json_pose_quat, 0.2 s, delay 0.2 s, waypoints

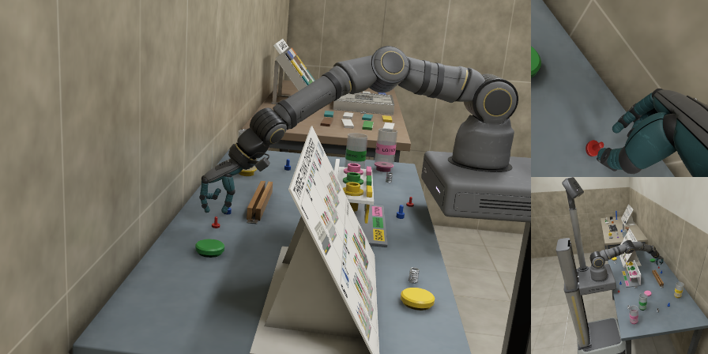R 676 184 45, 0 -1 -100, 100 8 0, 14, tips 13 20 104, 13 58 106, 5 36 62. Base. Camera 528 1551 539, 3 -96 -29, -100 -5 6
{"arm": {"position": [0.676, 0.184, 0.045], "rotation": [0.002, 0.680, 0.734, -0.002], "gripper": 0.014, "thumb": [0.013, 0.020, 0.104], "index": [0.013, 0.058, 0.106], "middle": [0.005, 0.036, 0.062]}, "base": [0.000, 0.000, 0.000]}

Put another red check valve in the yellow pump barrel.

{"arm": {"position": [0.675, 0.184, 0.031], "rotation": [0.002, 0.680, 0.733, -0.001], "gripper": 0.006, "thumb": [0.013, 0.025, 0.104], "index": [0.013, 0.051, 0.106]}}
